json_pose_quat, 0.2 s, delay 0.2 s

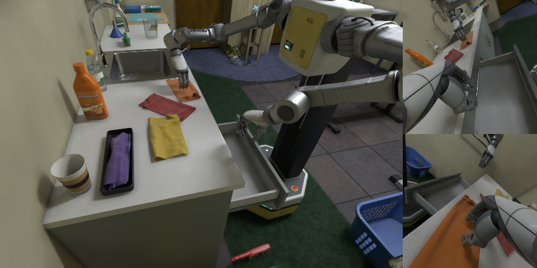R 613 -221 947, 1 2 -100, -12 99 1, 36, tips 14 25 135, 25 77 136, 6 77 136, -11 77 132. L 463 292 973, 3 -5 -100, -45 89 -5, 30, tips 15 -27 134, 25 -73 135, 6 -74 135, -11 -74 131. Base. Camera 826 816 1505, -23 -72 -66, -96 28 3
{"right": {"position": [0.613, -0.221, 0.947], "rotation": [0.003, -0.060, 0.998, 0.007], "gripper": 0.036, "thumb": [0.014, 0.025, 0.135], "index": [0.025, 0.077, 0.136], "middle": [0.006, 0.077, 0.136], "ring": [-0.011, 0.077, 0.132]}, "left": {"position": [0.463, 0.292, 0.973], "rotation": [0.007, -0.231, 0.973, -0.027], "gripper": 0.030, "thumb": [0.015, -0.027, 0.134], "index": [0.025, -0.073, 0.135], "middle": [0.006, -0.074, 0.135], "ring": [-0.011, -0.074, 0.131]}, "base": [0.000, 0.000, 0.000]}

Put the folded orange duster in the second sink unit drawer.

{"right": {"position": [0.613, -0.220, 0.940], "rotation": [-0.001, -0.060, 0.998, 0.008], "gripper": 0.035, "thumb": [0.015, 0.025, 0.135]}, "left": {"thumb": [0.014, -0.027, 0.134], "middle": [0.006, -0.073, 0.135]}}
